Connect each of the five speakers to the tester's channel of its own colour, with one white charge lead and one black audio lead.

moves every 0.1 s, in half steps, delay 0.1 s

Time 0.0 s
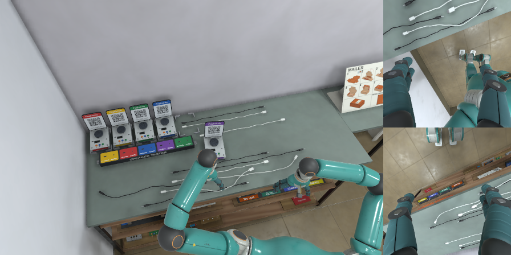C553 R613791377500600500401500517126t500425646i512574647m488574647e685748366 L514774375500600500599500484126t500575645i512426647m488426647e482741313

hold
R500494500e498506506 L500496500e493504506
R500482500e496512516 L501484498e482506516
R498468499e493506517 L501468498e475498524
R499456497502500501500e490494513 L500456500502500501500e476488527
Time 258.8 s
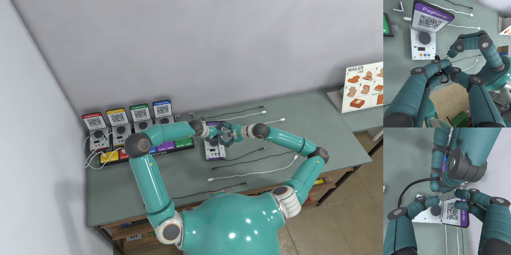C553 R532784451421554528483436575025t500478630i512520631m488520631e646774413 L529779444547580536585448504000t500502643i512498646m488502645e451700379

Li500509495
R506502504 L500500500512520510500t500489494i500510495
R516504508 L500500500530552525500
R524504510500498496500 L500500500541574533500m500509496
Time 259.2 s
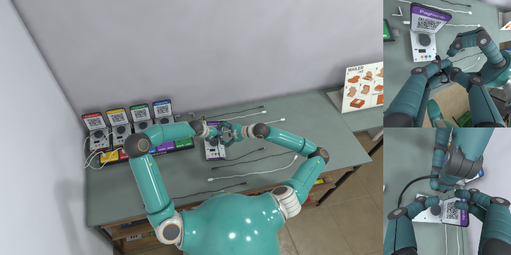C553 R533784452421554528483436575025t500478630i512520631m488520631e646774412 L529779444547581536588453491000t500502643i512498645m488502645e451701379

R528502513498496492500 L500500502545580535500t500487493i500511494m500510495
R528498515496494488500 L500500500545578535500t500486491i500513493m500511494e480524512
R528492515496492486500t500499500i500501500m500501500 L500500500545578535500t500484491i500514493m500512494
R528486511496492486500t500498500i500503500m500503500 L498500498537562529500
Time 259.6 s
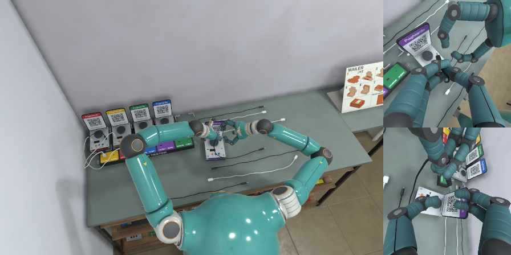C553 R539784455424560525476438575025t500478630i512520631m488520631e648772411 L529779444547581536572489431000t500501643i512499645m488502644e445707382

R524482506496494486500 L496504498524534518500t500485491
R520474504496494486500i500502500 L498502498520518514500
R516472502496492486500 L498502498524516516500e518476488
R510470500496492486500 L498502496524518518500
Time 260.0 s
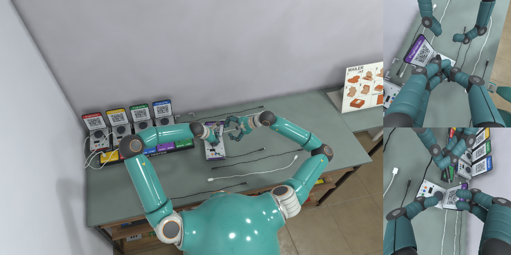C553 R544780456429568519466444575029t500476630i512523631m488523631e648767412 L529780444544580541551515415000t500501643i512499645m488502645e444708383

R506468496496494486500 L498502496524520520500
R502466496496494486500 L496500498524520522500m500512493e522474488
R498468494494492486500 L496504498524520522500
R494470492494492488500 L498504498524518522500e506496500
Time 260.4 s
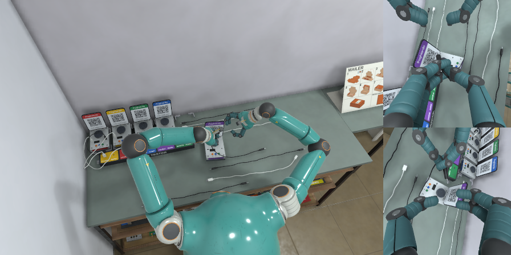C553 R545773455436576513456450575030t500476630i512523631m488523631e643762416 L528780443538578549533538414000t500501643i512499645m488503645e448702380

R490472490496492488500 L498504496522518522500
R484476490496492486500 L498500498522518522500
R478482488496492486500 L498500498522518524500
R474494488496492488500 L498504496521518526500e510500504
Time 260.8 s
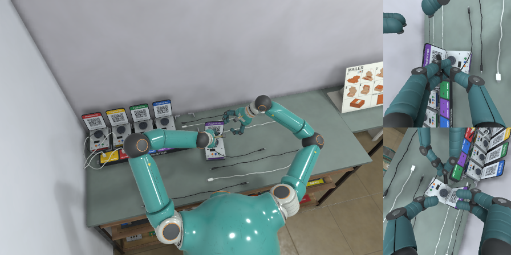C553 R543767452443582506447458573030t500476630i512523631m488523631e636757421 L527781443532575557513556418000t500501643i512499645m488503644e450701380

R474506490496492488500 L498504496519518526500e502510510
R476518494494492486500 L498504498519518526500
R478520496494492488500 L498502500519516526500
R482522496496494492500 L498502498516514524500
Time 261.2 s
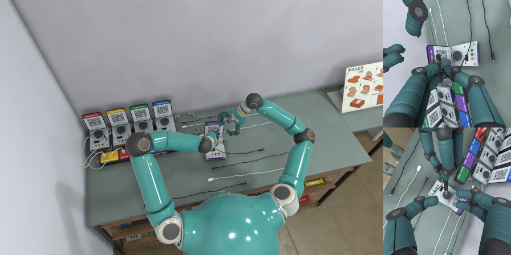C553 R537770450452588499437467571030t500476630i512523631m488523631e625755427 L526782443525571566487569429000t500501643i512499645m488503644e453701381

R486522498 L498502496512512518500
R492516500500500498500 L498500498508506510500
L498500500
hold
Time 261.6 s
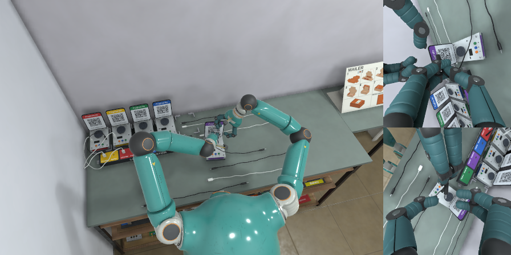C553 R535773450454589498436469570030t500476630i512523631m488523631e623756428 L526782442522569569477572435000t500501643i512499645m488503644e455700381

hold
hold
hold
R492516498498512496500t500501500m500499500
R484532498496522492500t500504499i500498499m500498499
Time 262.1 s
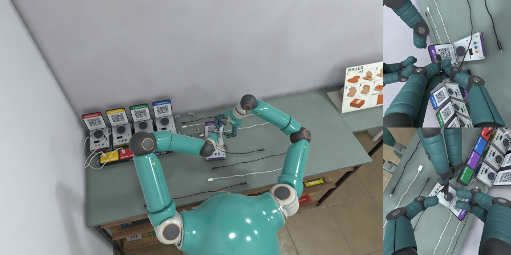C553 R535773450454589498436469570030t500476630i512523631m488523631e623756428 L526782442522569569477572435000t500501643i512499645m488503644e455700381

R480538498498516494500t500502500i500497500m500497500
R482534500500506498500t500503499i500497499m500498499
R488528500t500506497i500495498m500495498
R492518500t500498500i500500501m500500501
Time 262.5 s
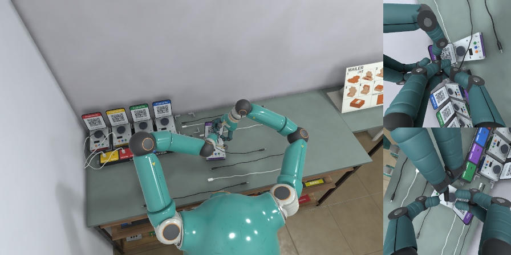C553 R531781450458591501443473577025t500479629i512521630m488521630e621758429 L526782442522569568477572434000t500501643i512499645m488503644e455700381

R496510500t500498501i500500501m500500501
hold
R500500500i500501500
Rt500504500i500496500m500496500
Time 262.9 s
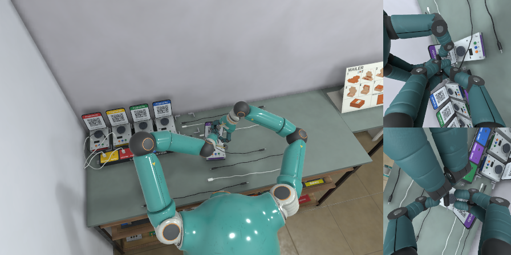C553 R530783450458591501443473577024t500479629i512520631m488520631e620760430 L526782442522569569477572434000t500501643i512499645m488503644e455700381

Rt500505500i500495500m500495500
Rt500505500m500495500
Rt500504500i500495500m500495500
Ri500495500m500495500
Rt500503500i500495500m500495500
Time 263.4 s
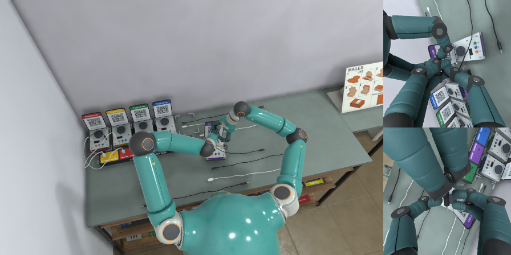C553 R530783450458591501443473577014t500484629i512515631m488515631e620760430 L526782442522569569477572434000t500501643i512499645m488503644e455700381

Rt500503500i500495500m500495500
Rt500504500i500495500m500495500
Rt500500499i500499499m500499499
Rt500503498i500498498m500497498 Lt500487493i500511494m500510495
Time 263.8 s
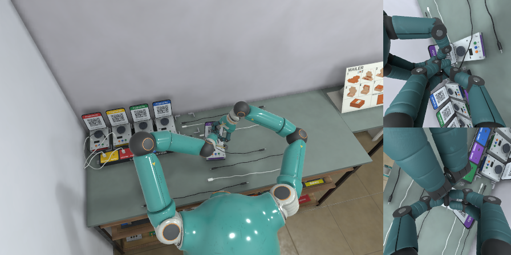C553 R530783450458591501443473577007t500486630i512511631m488510631e620760430 L526782442522569569477572434000t500501643i512499645m488503644e455700381

Rt500506495i500495496m500495496 Lt500493497i500507497m500505498
Rt500508495i500493496m500493496 Lt500495498i500505498m500503499
hold
Rt500508496i500493497m500493497 Lm500504498
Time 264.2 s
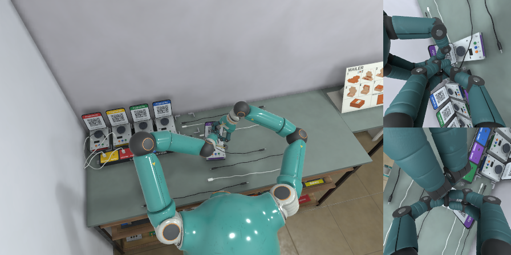C553 R530783450458591501443473577006t500487628i512510630m488509630e620760430 L526782442522569568477572434000t500502644i512499646m488502645e455700381

Ri500493497
hold
hold
hold
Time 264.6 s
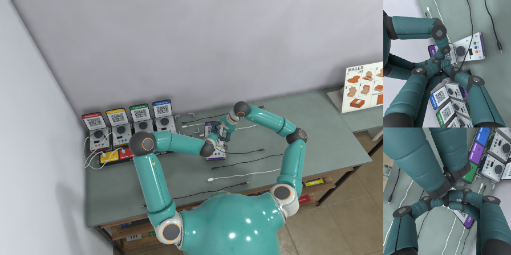C553 R530783450458591501443473577005t500487629i512510630m488509630e620760430 L526782442522569569477572434000t500502644i512499646m488502645e455700381

hold
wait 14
Ri500492495m500493496
hold
hold
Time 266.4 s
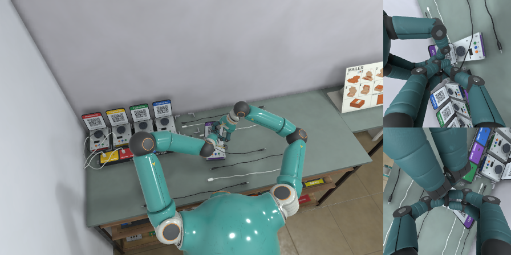C553 R530783450458591501443473577005t500487629i512510630m488509630e620760430 L526782442522569569477572435000t500502644i512499646m488502645e455700381

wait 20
Rt500507497
hold
hold
hold
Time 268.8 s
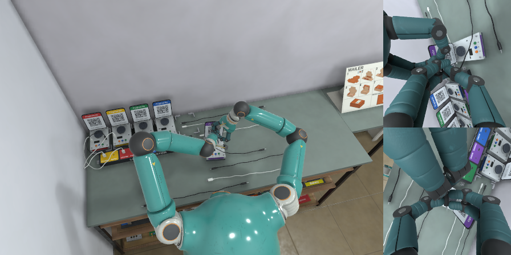C553 R530783450458591501443473577005t500487629i512510630m488509630e620760430 L526782442522569569477572435000t500502644i512499646m488502645e455700381

hold
hold
hold
hold
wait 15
